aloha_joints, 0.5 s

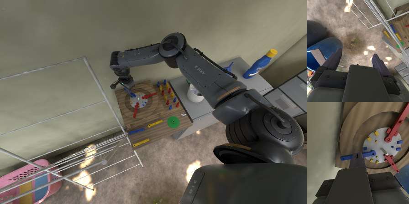R joints 89 31 -121 59 -62 15 -144, 602 -333 138, 0 0 -100, -100 6 0, 5. L joints 167 46 -126 128 -82 53 159, 320 250 554, 0 0 -100, 0 -100 0, 94. Torso joints 528. Base. Head -55 62. Camera 197 -53 835, 27 -39 -88, -82 -58 0
[2.922, 0.796, -2.207, 2.237, -1.433, 0.933, 2.773, 1.00, 1.559, 0.535, -2.116, 1.035, -1.078, 0.259, -2.513, 0.05, 0.528, 0.000, 0.000, 0.000, -0.956, 1.077]

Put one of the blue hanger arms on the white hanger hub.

[2.922, 0.796, -2.207, 2.237, -1.433, 0.933, 2.773, 1.00, 1.526, 0.519, -2.121, 1.001, -1.052, 0.260, -2.518, 0.00, 0.528, 0.000, 0.000, 0.000, -0.955, 1.077]
